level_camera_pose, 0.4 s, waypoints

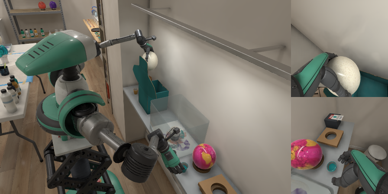R 190 848 667, 41 81 42, 37 28 -89, 58, tips 15 10 125, 21 83 126, 4 83 125, -12 84 122, -28 86 109. L 44 569 1409, 15 98 -11, -38 -4 -92, 96, tips 16 20 119, 21 -111 122, 4 -111 123, -12 -107 121, -28 -101 104. Base. Camera 936, 1 55 84, 100 -2 0
R548712417541581542537528411058t500500500i500500500m500500500r500500500l500500500 L511642602515598489462496408096t500500500i500500500m500500500r500500500l500500500 B500500500

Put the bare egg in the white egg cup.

R548712417541581542537528411057t500500501 L522639579518598488459497409096t497492502i498512504m500505501r501506502l500498499
